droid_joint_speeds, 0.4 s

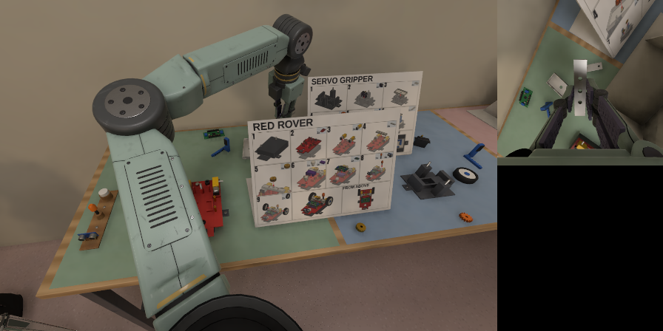R joints -26 110 85 84 81 85 -1, 813 -197 201, 26 -9 -96, -84 -52 -18, 19. Torso joints 621. Base. Head -8 45. Camera 237 -11 573, 70 -10 -71, -14 -99 0

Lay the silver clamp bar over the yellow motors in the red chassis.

[-0.48, -0.03, -0.34, 0.50, 0.31, -0.10, 0.17, 0.93, -0.001, -0.001, 0.000, 0.000, 0.00, 0.00]
